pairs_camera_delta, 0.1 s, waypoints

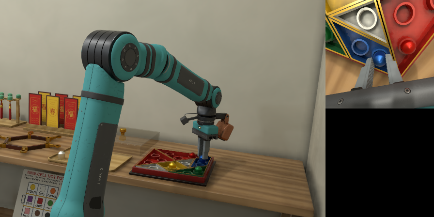R 152 175 1430, -6 98 18, -42 -19 89, 24. Camera 468, 7 -98 -18

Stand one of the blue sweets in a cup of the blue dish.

position x=+0 y=+7 z=+1 rotation rx=-0.2 ry=-0.4 rz=+0.2 grip=-2
